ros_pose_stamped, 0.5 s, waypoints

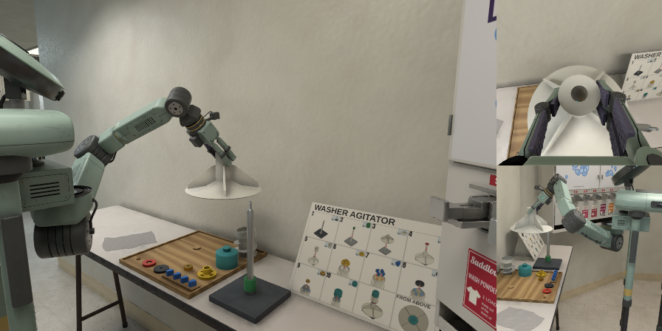R 718 -17 1158, 68 -1 -74, -2 -100 0, 53. Base. Camera 7 -867 1305, 69 71 -16, 72 -70 0
pose: {position: {x: 0.7183, y: -0.0174, z: 1.1581}, orientation: {x: 0.932, y: -0.010, z: 0.363, w: 0.003}}
gripper: {position: 0.0525}
base: {forward: 0.0000, left: 0.0000, turn_left: 0.000}

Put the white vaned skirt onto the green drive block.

pose: {position: {x: 0.6724, y: -0.1739, z: 1.1874}, orientation: {x: 0.932, y: -0.007, z: 0.363, w: 0.002}}
gripper: {position: 0.0418}
